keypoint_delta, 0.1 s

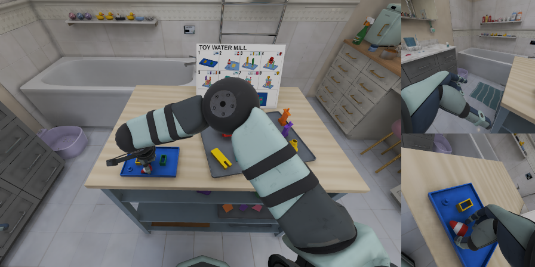R -187 526 323, 5 97 -24, -25 25 94, 21, tips 13 17 105, 12 63 105, 6 37 62, -9 34 55. L -473 406 124, 41 67 61, 83 0 -56, 61, tips 13 11 103, 13 -89 104, 5 -37 63, -9 -34 56. Base. Head -16 47. Camera 551, 0 73 68, 100 0 0

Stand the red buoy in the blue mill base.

R500502499500500505503497494t500504500i500496500m500500500r500500500 L500500500496500502504500497t500500500i501500500m500500500r500500500 B500500500
